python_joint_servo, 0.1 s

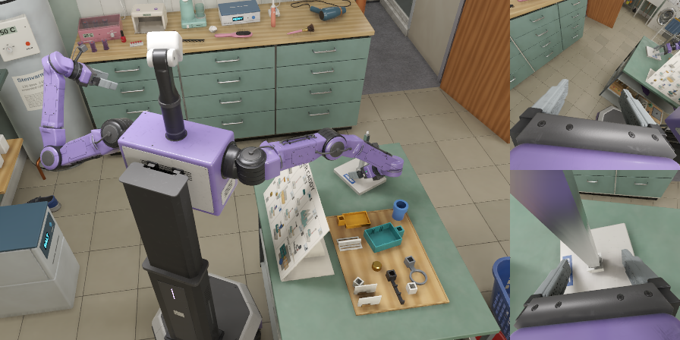R joints 91 42 -13 42 87 -86 76, 543 -542 43, 43 56 -71, 80 -61 0, 94. L joints 146 126 87 121 74 124 -63, 316 452 419, 61 -50 -62, -57 -82 10, 94. Torso joints 833. Base. Camera -881 -658 1419, 65 28 -70, 36 -93 -3
right.servo_j([1.585, 0.732, -0.232, 0.728, 1.526, -1.499, 1.325])
right.gripper.move(0.094)
left.servo_j([2.544, 2.207, 1.511, 2.118, 1.299, 2.158, -1.095])
left.gripper.move(0.094)
torso.move(0.833)
base.move(0.000, 0.000, 0.000)

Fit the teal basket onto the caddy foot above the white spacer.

right.servo_j([1.664, 0.770, -0.273, 0.769, 1.497, -1.534, 1.328])
left.servo_j([2.544, 2.208, 1.513, 2.119, 1.299, 2.159, -1.096])
